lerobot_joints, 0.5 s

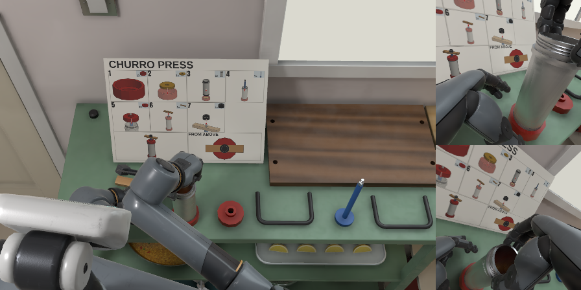R joints 26 9 -61 103 -10 -99 76, 472 61 174, 0 -1 -100, 98 -19 0, 53, tips 18 10 124, 27 79 125, 6 80 125, -14 42 57. L joints -12 29 -28 106 41 -28 35, 467 104 43, 3 -72 -69, -100 -5 1, 93, tips 17 8 123, 29 -101 124, 6 -101 125, -13 -40 67. Torso joints 780. Base. Camera -59 -193 1223, 52 17 -84, 31 -95 0
{"right_j1.pos": 26.0, "right_j2.pos": 8.8, "right_j3.pos": -61.1, "right_j4.pos": 103.4, "right_j5.pos": -9.7, "right_j6.pos": -99.3, "right_j7.pos": 76.5, "right_grip.pos": 56, "right_thumb_x.pos": 18.0, "right_thumb_y.pos": 9.9, "right_thumb_z.pos": 123.7, "right_index_x.pos": 26.5, "right_index_y.pos": 79.5, "right_index_z.pos": 124.7, "right_middle_x.pos": 5.6, "right_middle_y.pos": 80.2, "right_middle_z.pos": 124.7, "right_ring_x.pos": -13.5, "right_ring_y.pos": 42.3, "right_ring_z.pos": 56.6, "left_j1.pos": -11.6, "left_j2.pos": 28.9, "left_j3.pos": -28.2, "left_j4.pos": 106.4, "left_j5.pos": 40.7, "left_j6.pos": -28.4, "left_j7.pos": 34.9, "left_grip.pos": 96, "left_thumb_x.pos": 16.7, "left_thumb_y.pos": 7.8, "left_thumb_z.pos": 123.4, "left_index_x.pos": 28.6, "left_index_y.pos": -101.2, "left_index_z.pos": 124.4, "left_middle_x.pos": 5.6, "left_middle_y.pos": -101.2, "left_middle_z.pos": 124.5, "left_ring_x.pos": -13.1, "left_ring_y.pos": -39.9, "left_ring_z.pos": 66.5, "t1.pos": 780.1, "forward.pos": 0.0, "left.pos": 0.0, "turn_left.pos": 0.0}

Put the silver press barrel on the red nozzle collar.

{"right_j1.pos": 31.0, "right_j2.pos": 28.4, "right_j3.pos": -59.1, "right_j4.pos": 114.3, "right_j5.pos": 22.9, "right_j6.pos": -69.2, "right_j7.pos": 32.1, "right_grip.pos": 73, "right_thumb_x.pos": 16.8, "right_thumb_y.pos": 3.9, "right_thumb_z.pos": 123.7, "right_index_x.pos": 27.6, "right_index_y.pos": 89.3, "right_index_z.pos": 124.7, "right_middle_x.pos": 5.6, "right_middle_y.pos": 89.3, "right_middle_z.pos": 124.8, "right_ring_x.pos": -13.5, "right_ring_y.pos": 40.1, "right_ring_z.pos": 62.9, "left_j1.pos": -10.7, "left_j2.pos": 23.1, "left_j3.pos": -29.9, "left_j4.pos": 102.5, "left_j5.pos": 35.3, "left_j6.pos": -27.8, "left_j7.pos": 35.4, "left_grip.pos": 96, "left_thumb_x.pos": 16.8, "left_thumb_y.pos": 7.4, "left_thumb_z.pos": 123.8, "left_index_x.pos": 28.3, "left_index_y.pos": -101.3, "left_index_z.pos": 124.4, "left_middle_x.pos": 5.6, "left_middle_y.pos": -101.4, "left_middle_z.pos": 124.5, "left_ring_x.pos": -13.2, "left_ring_y.pos": -40.5, "left_ring_z.pos": 66.4, "t1.pos": 779.7, "forward.pos": 0.0, "left.pos": 0.0, "turn_left.pos": 0.0}
